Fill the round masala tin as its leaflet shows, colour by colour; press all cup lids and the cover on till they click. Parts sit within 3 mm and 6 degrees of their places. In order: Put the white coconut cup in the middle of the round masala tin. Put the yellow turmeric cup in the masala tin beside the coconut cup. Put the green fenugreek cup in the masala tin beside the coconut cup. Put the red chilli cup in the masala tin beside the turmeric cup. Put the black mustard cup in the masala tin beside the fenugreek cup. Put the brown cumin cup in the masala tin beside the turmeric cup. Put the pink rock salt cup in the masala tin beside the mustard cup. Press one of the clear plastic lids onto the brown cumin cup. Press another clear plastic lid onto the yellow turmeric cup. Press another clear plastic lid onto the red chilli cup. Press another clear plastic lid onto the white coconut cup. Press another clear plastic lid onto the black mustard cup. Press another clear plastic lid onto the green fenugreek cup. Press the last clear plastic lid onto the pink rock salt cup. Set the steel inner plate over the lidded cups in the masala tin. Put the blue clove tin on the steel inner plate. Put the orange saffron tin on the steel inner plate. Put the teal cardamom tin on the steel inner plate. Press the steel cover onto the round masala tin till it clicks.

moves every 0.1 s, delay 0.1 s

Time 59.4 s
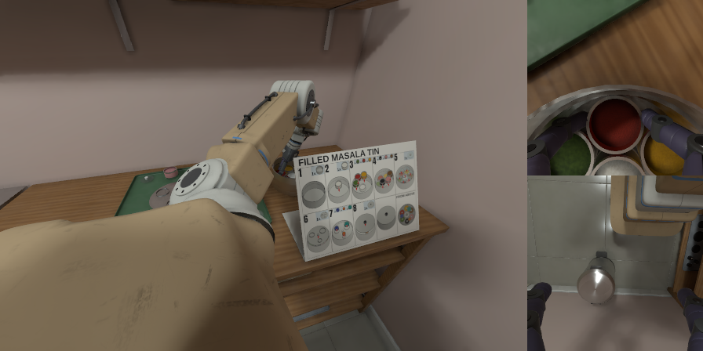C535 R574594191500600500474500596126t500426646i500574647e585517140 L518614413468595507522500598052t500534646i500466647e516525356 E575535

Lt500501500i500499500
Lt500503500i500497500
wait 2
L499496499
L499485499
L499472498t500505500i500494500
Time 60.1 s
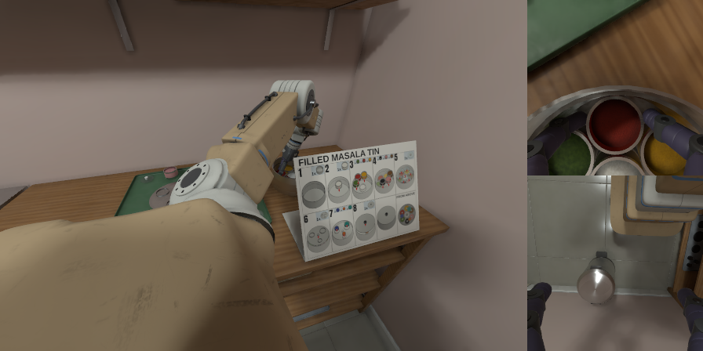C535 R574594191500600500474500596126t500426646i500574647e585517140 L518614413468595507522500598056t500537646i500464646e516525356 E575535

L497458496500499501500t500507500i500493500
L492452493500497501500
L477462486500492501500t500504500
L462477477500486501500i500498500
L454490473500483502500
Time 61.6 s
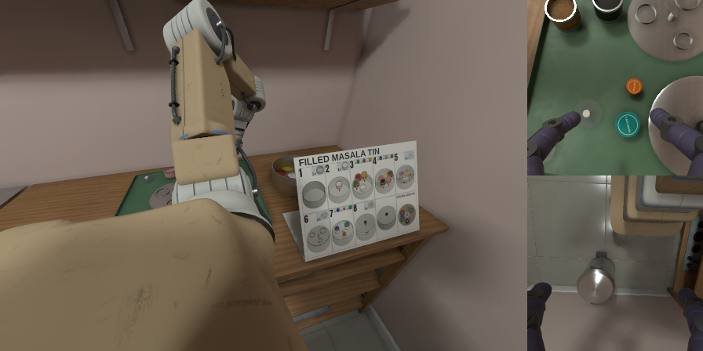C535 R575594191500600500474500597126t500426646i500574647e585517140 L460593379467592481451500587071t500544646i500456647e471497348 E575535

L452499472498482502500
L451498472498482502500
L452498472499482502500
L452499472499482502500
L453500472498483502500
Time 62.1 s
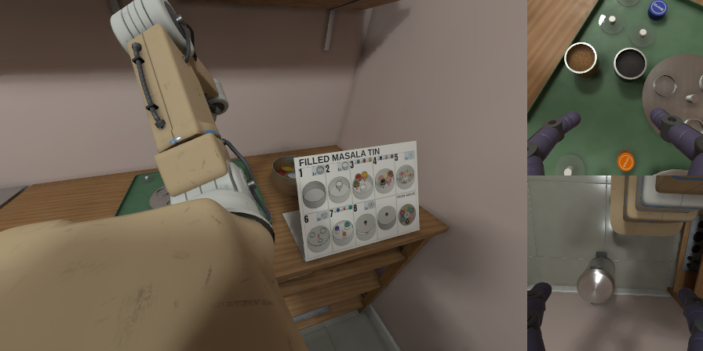C535 R575594191500600500474500596126t500426646i500574647e585517140 L435594365473591469424500565071t500544646i500456647e455495341 E575535

L459503477499486501500
L466508480499488501500
L477511487499492501500
L488512493500496501500
L495508496
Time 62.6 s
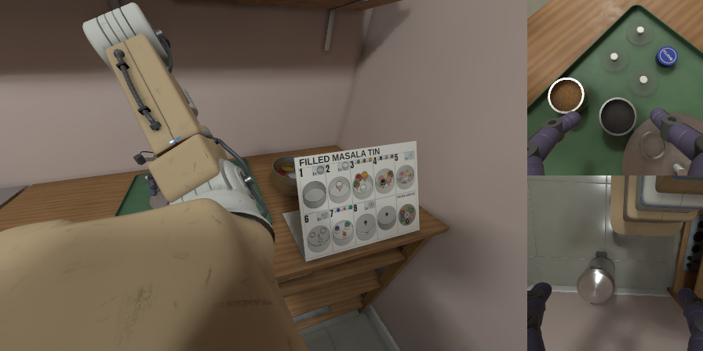C535 R575594191500600500474500596126t500426646i500574647e586517140 L418598355480590461412501547071t500544646i500456647e446499338 E575535

hold
hold
hold
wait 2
L500499500
hold
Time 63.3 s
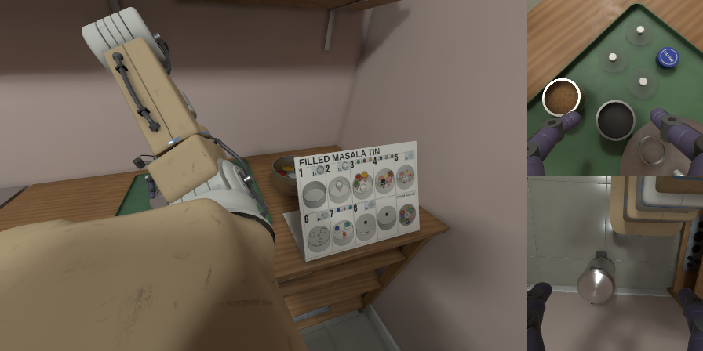C535 R575594191500600500474500597126t500426646i500574647e585517140 L417600354479590462412500547071t500544646i500456647e445500338 E575535

hold
L499499499
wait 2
L500512499
L500525498
L499529499
L499525499t500496500i500504500
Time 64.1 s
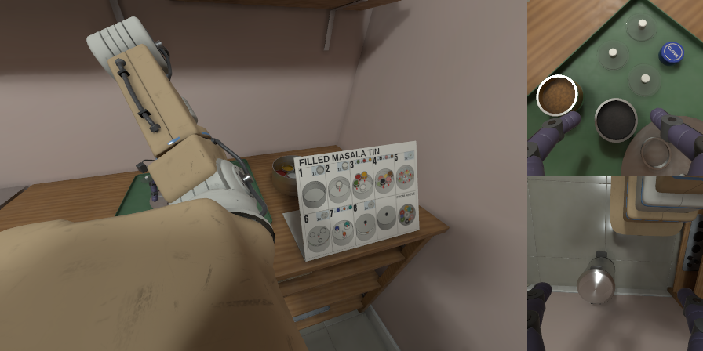C535 R575594191500600500474500596126t500426646i500574647e585517140 L417605355480590461412500547071t500544646i500456647e443504341 E575535

L500518499i500506500
L500510499i500504500
L499503499t500496500i500506500
L499500498500500500500t500499500i500501500
Li500499500
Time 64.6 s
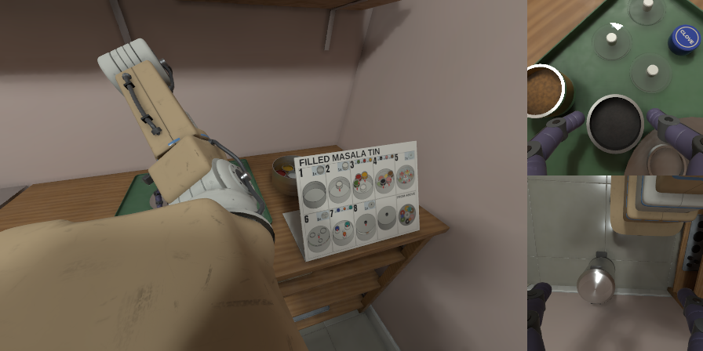C535 R575594191500600500474500596126t500426646i500574647e585517140 L417614355479590462412500547062t500540646i500461647e441510343 E575535

Lt500495500i500505500
Lt500495500i500505500
Lt500495500
Lt500499500i500501500
Lt500496500i500506499
Lt500492499i500513498
Lt500488498i500518496
hold
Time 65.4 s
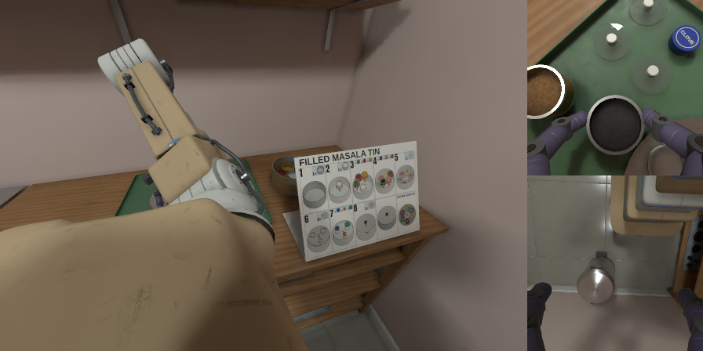C535 R575594191500600500474500596126t500426646i500574647e585517140 L417614354479590461412500547051t500535646i500466647e441510343 E575535

Lt500488497i500518496
hold
hold
L499486499
L500471499
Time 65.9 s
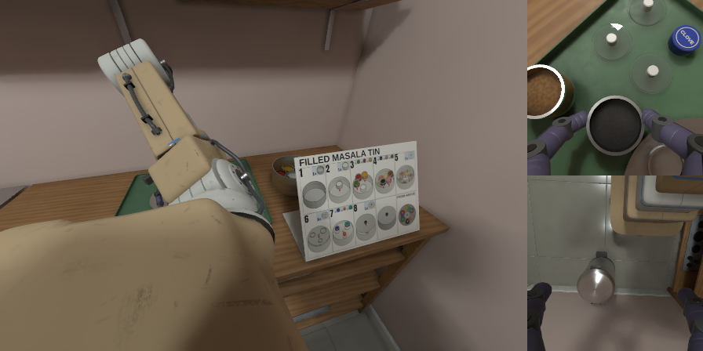C535 R575594191500600500474500596126t500426646i500574647e585517140 L417614354480590461412500547050t500534646i500467646e441510343 E575535

L501457499500499500500
L504451501
L516454508500496500500
L529465515500493500500
L540479521500491499500
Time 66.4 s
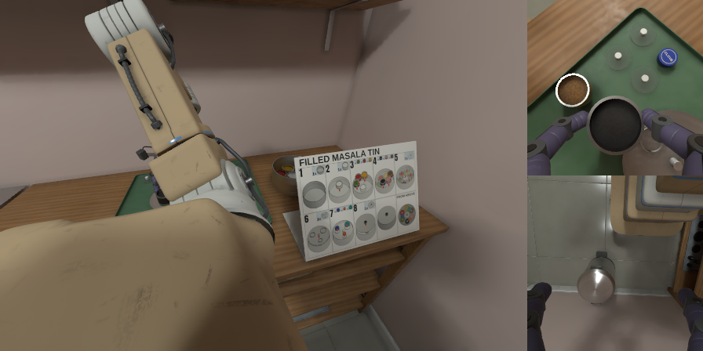C535 R575594191500600500474500597126t500426646i500574647e586517140 L422592357480590461410499543050t500534646i500467646e448497338 E575535

L545492523500490499500
L548498523500489499500
L549499522500489499500
L550500521500489499500
L551500520500489499500
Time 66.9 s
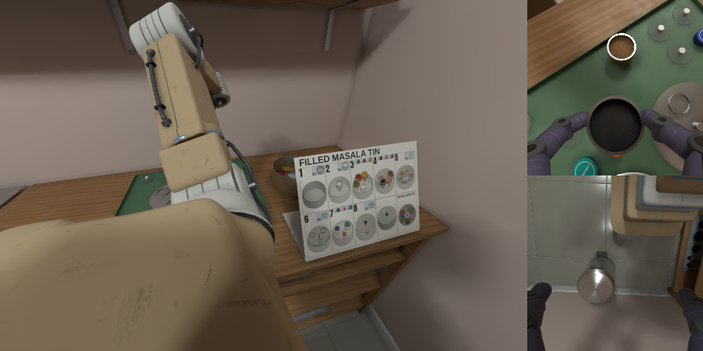C535 R575594191500600500474500596126t500426646i500574647e585517140 L447588370488590459403499526050t500534646i500467646e458498345 E575535

L549499519501489499500
L550499518501489499500e526509514
L551499518501489499500
L551499517501489499500
L551499516501488499500
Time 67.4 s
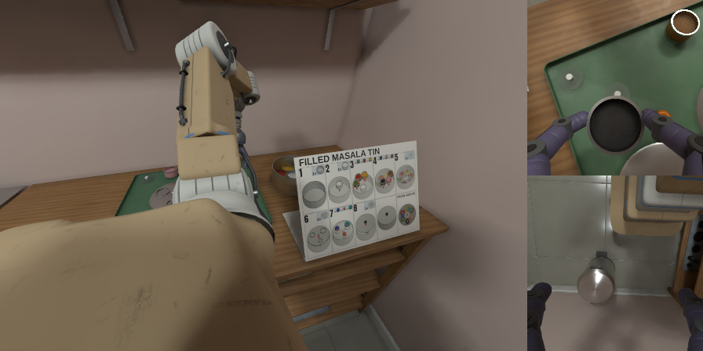C535 R575594191500600500474500596126t500426646i500574647e585517140 L475588380496591458400499507050t500534646i500467646e472503354 E575535

L551499515500488499500
L551499514501489499500
L553499513501489499500
L551498511501489499500
L552498511501489499500
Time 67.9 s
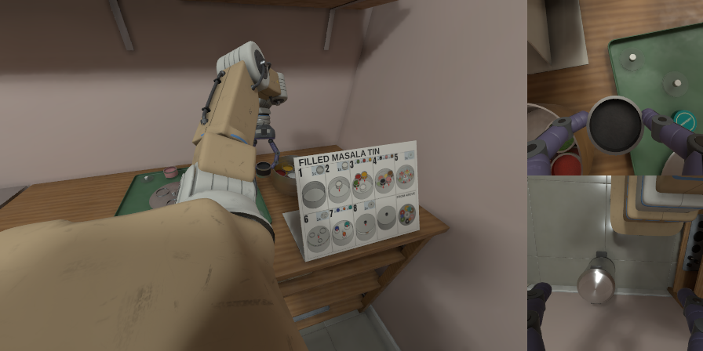C535 R575594191500600500474500596126t500426646i500574647e585517140 L503589388504591458401498486050t500534646i500467646e489510358 E575535

L553498511501488499500
L552499510501488499500
L546499507502490498500
L539498505502492498500
L529497504501493499500e512509499
